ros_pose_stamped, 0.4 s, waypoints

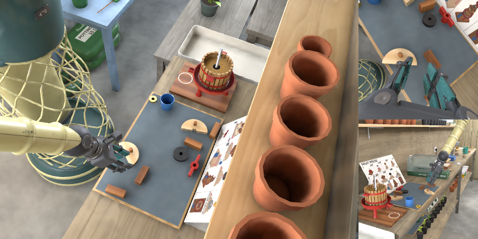R 647 -200 86, 31 36 -88, 75 -66 0, 38. Base. Camera 962 -488 1010, -22 49 -84, 86 51 8
pose: {position: {x: 0.6467, y: -0.1998, z: 0.0861}, orientation: {x: -0.882, y: -0.401, z: -0.225, w: 0.104}}
gripper: {position: 0.0375}
base: {forward: 0.0000, left: 0.0000, turn_left: 0.000}

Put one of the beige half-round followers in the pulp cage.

pose: {position: {x: 0.6417, y: -0.1762, z: 0.1118}, orientation: {x: -0.864, y: -0.439, z: -0.221, w: 0.112}}
base: {forward: 0.0001, left: 0.0000, turn_left: 0.000}
